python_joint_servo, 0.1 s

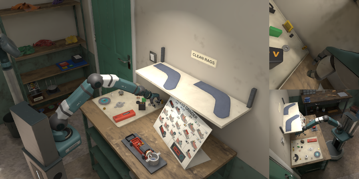R joints 23 45 80 8 -16, 734 -275 79, 13 -23 -97, 97 -17 17, 13, tips 15 27 125, 15 67 125, 7 44 74. Torso joints 576. Base. Camera -465 -1076 1139, 64 55 -54, 64 -77 -2
arm.servo_j([0.394, 0.782, 1.388, 0.136, -0.275])
arm.gripper.move(0.013)
arm.move_thumb(0.015, 0.027, 0.125)
arm.move_index(0.015, 0.067, 0.125)
arm.move_middle(0.007, 0.044, 0.074)
torso.move(0.576)
base.move(0.000, 0.000, 0.000)

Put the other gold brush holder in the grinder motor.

arm.servo_j([0.349, 0.919, 1.139, 0.240, -0.275])
